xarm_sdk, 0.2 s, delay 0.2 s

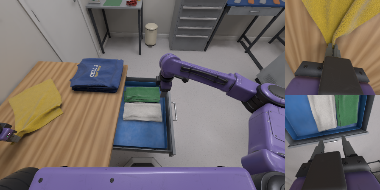R 510 -112 955, 10 0 -99, 99 -2 10, 60. L 264 652 867, 1 16 -99, -7 -99 -16, 7. Base. Head 0 56. Camera 121 0 1482, 56 0 -83, 0 -100 0
right.set_servo_cartesian([509.6, -112.4, 954.5, 174.0, -0.2, 88.9])
right.set_gripper_position(541)
left.set_servo_cartesian([264.2, 652.4, 867.4, -170.8, 0.2, -3.8])
left.set_gripper_position(61)
base.move(0.0, 0.0, 0.0)
head.move(0.0, 55.9)

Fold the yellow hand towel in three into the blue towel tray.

right.set_servo_cartesian([509.7, -109.2, 954.5, 174.0, -0.1, 89.4])
left.set_servo_cartesian([281.0, 644.2, 866.7, -170.8, 0.2, -5.8])
base.move(3.3, 0.0, 1.8)
